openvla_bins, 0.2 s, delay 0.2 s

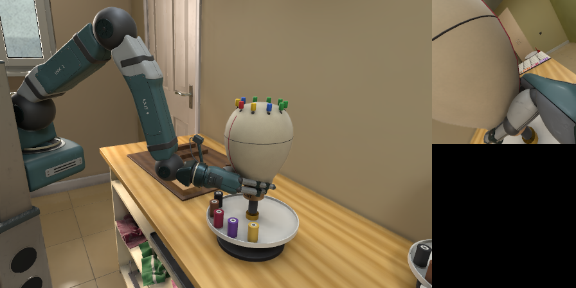R 110 95 760, 88 7 47, 43 31 -85, 78, tips 13 -7 123, 21 100 126, 4 73 127. Camera 1308, 3 -95 -32

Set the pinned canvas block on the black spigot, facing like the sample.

128 130 128 128 128 128 167 128 128 128 128 128 128 128 128 128
